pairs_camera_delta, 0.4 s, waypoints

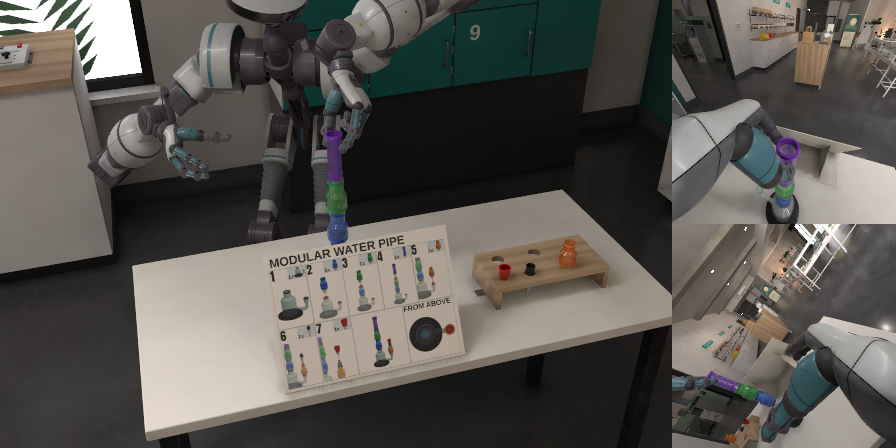R -314 -182 1977, 96 21 -19, -29 64 -72, 119, tips 21 -14 152, 30 130 154, 6 130 155. L 1 -189 1780, -33 93 14, -75 -34 56, 14, tips 22 -35 153, 23 -82 155, 9 -55 79. Base. Camera 1979, -4 -84 -54

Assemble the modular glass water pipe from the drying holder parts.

R: position x=+0 y=+0 z=+0 rotation rx=+0.1 ry=+0.1 rz=-0.1 thumb thumb_x=+0 thumb_y=+0 thumb_z=+0 index index_x=+0 index_y=+0 index_z=+0 middle middle_x=+0 middle_y=+0 middle_z=+0 | L: position x=+0 y=+0 z=+1 grip=+4 thumb thumb_x=+0 thumb_y=+2 thumb_z=+0 index index_x=+0 index_y=-3 index_z=+0 middle middle_x=+0 middle_y=+0 middle_z=+0 | base forward=+0 left=+0 turn_left=+0.0
